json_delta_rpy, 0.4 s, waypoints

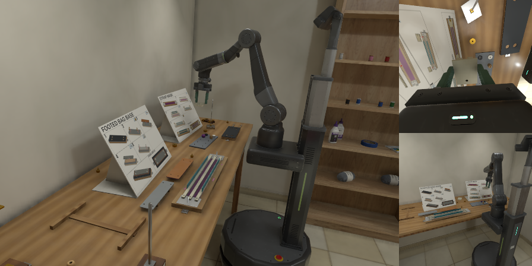R 531 -183 212, 1 11 -99, -100 10 0, 57. Base. Camera 68 1531 571, 25 -92 -31, -96 -28 6

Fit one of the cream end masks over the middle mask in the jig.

{"arm": {"position": {"x": -31.2, "y": 143.7, "z": -20.7}, "rotation": {"roll": 0.3, "pitch": 0.2, "yaw": 0.8}, "grip": 0.43}, "base": {"forward": 0.0, "left": -0.1, "turn_left": 0.0}}
